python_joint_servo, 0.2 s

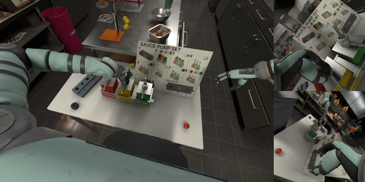R joints 35 69 -29 97 129 -86 -26, 440 -299 288, 0 0 -100, 26 97 0, 44, tips 12 11 105, 18 67 106, 3 67 106. L joints 60 63 -81 117 51 -65 90, 443 177 188, 0 1 -100, -97 26 1, 40, tips 14 -13 104, 20 -65 105, 5 -65 105. Torso joints 386. Base. Head 14 57. Camera 68 16 704, 52 13 -85, 24 -97 0
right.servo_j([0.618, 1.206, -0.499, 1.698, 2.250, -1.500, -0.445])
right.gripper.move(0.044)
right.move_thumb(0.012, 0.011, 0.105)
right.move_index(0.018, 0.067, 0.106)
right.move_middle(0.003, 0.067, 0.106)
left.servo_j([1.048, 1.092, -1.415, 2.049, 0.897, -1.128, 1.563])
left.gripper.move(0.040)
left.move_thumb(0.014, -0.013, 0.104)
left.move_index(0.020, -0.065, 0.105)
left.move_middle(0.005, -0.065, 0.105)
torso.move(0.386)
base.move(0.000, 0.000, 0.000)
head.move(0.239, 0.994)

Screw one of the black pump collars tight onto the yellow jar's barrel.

right.servo_j([0.620, 1.205, -0.500, 1.696, 2.251, -1.502, -0.444])
left.servo_j([1.157, 1.157, -1.551, 1.961, 1.053, -0.677, 0.901])
left.gripper.move(0.025)
left.move_thumb(0.011, -0.017, 0.104)
left.move_index(0.020, -0.063, 0.105)
left.move_middle(0.005, -0.063, 0.105)
head.move(0.237, 0.994)
